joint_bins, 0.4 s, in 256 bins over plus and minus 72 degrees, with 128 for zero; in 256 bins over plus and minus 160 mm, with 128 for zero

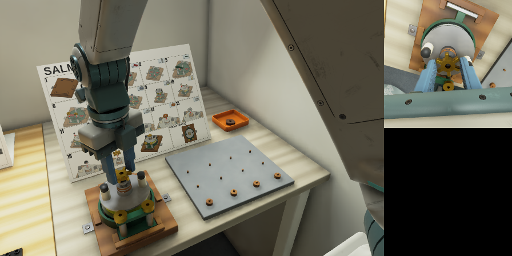R joints -43 29 -25 112 18 43 164, 485 180 904, -1 0 -100, 41 -91 0, 37. Torso joints 497. Base. Camera 53 256 1268, 74 -41 -53, -49 -87 -1

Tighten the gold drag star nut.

128 128 128 129 128 127 128 122 128 128 128 128
